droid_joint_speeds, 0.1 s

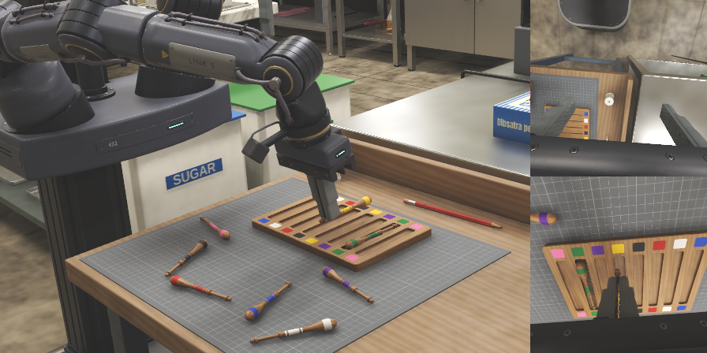R joints -5 83 29 27 -37 75 -69, 679 -12 853, 0 23 -97, -100 0 0, 3. L joints -14 12 0 103 -21 71 22, 405 186 1062, 0 0 -100, 0 100 0, 110. Torso joints 522. Camera 1479 -739 1318, -74 57 -35, 63 77 -8

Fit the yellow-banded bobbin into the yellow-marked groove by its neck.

[0.05, 0.02, -0.02, 0.16, -0.01, -0.16, 0.04, 1.00, 0.00, 0.00, 0.00, 0.00, 0.00, 0.00, 0.00, 0.00, 0.000]
